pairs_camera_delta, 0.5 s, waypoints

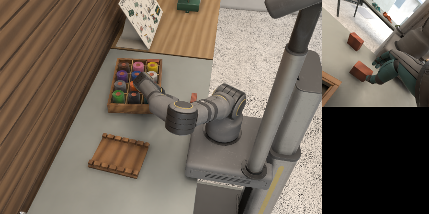R 44 15 1389, 2 58 81, 99 8 -8, 33, tips 13 16 105, 18 62 105, 4 63 105. Base. Camera 1878, 0 -70 -71

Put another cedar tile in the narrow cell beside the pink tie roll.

position x=+0 y=+14 z=+14 rotation rx=+0.0 ry=-0.1 rz=-0.1 grip=+3 thumb thumb_x=+0 thumb_y=+0 thumb_z=+0 | base forward=+0 left=+0 turn_left=+0.0
